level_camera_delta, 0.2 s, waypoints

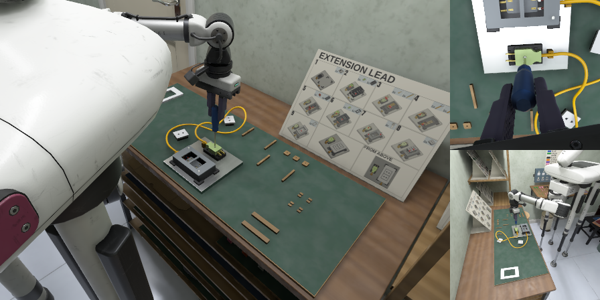R -13 466 698, -3 100 -1, -83 -2 56, 22. Base. Camera 636, 2 65 76, 100 -2 0

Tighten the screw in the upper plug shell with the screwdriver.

R499500500501439499491 B500500500
